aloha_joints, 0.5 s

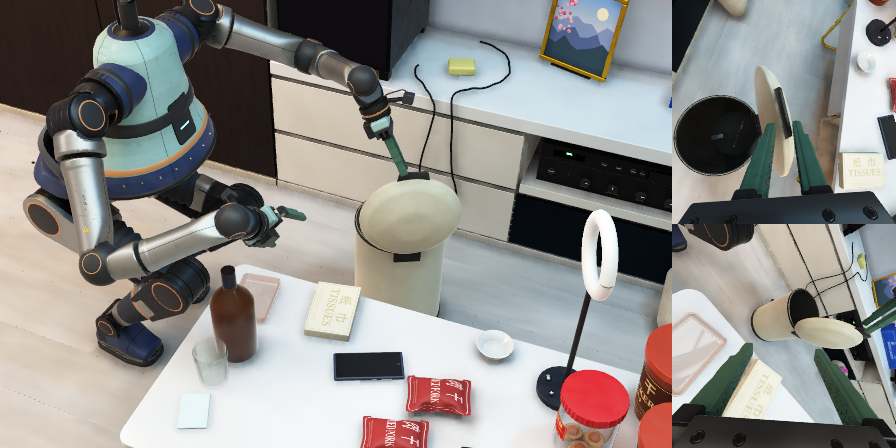R joints 31 38 -25 103 -95 81 -107, 450 -117 612, 10 74 -67, 58 50 64, 80. L joints 60 30 -51 86 45 -83 -116, 610 172 625, 49 -9 -87, 32 -91 27, 22. Torso joints 34. Camera 1120 -1351 1857, -31 69 -66, 92 40 -1
[1.050, 0.518, -0.897, 1.501, 0.793, -1.447, -2.028, 0.27, 0.541, 0.661, -0.438, 1.796, -1.652, 1.411, -1.865, 1.00, 0.034]

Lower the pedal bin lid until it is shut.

[0.699, 0.902, -0.754, 1.892, 0.662, -1.136, -1.802, 0.18, 0.541, 0.661, -0.438, 1.795, -1.652, 1.411, -1.865, 1.00, 0.034]
